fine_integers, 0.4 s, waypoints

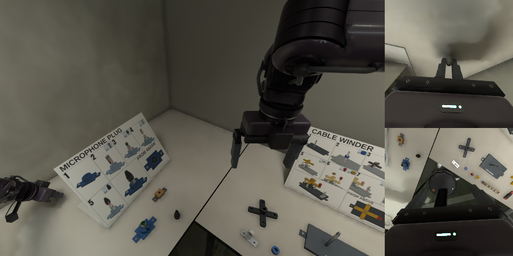R 416 -153 1218, 0 0 -100, 0 -100 0, 110. L 588 593 826, 48 -13 -87, 26 96 0, 14. Base. Camera 144 2 1508, 81 0 -58, 0 -100 0
41586,-15295,121847,31397,-8,-32,11000,58784,59297,82621,3469,25977,-939,1360,0,0,0

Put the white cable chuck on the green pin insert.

41568,-15295,121850,31403,-6,-40,11000,58790,59344,84066,3476,25964,-911,0,8,-9,-5
